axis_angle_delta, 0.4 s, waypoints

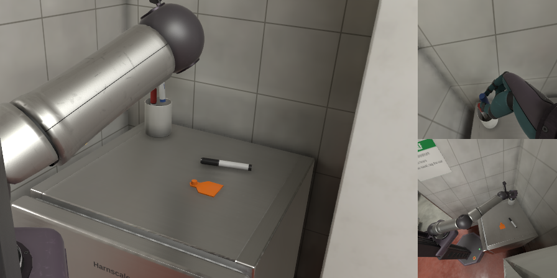R 754 -411 233, 63 35 -70, 49 -87 0, 7, tips 15 31 124, 16 61 125, 6 45 62, -10 42 56, -22 42 51. Camera -390 -108 543, 84 -34 -42, -34 -94 6

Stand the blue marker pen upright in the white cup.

position: 1.6 -0.8 0.1; rotation: 0.37 -0.62 -0.69 5.0; gripper: 0.0; thumb: 0.1 1.0 -0.3; index: 0.1 -0.9 -0.3; middle: 0.0 0.0 0.0; ring: 0.0 0.0 0.0; little: 0.0 0.0 0.0
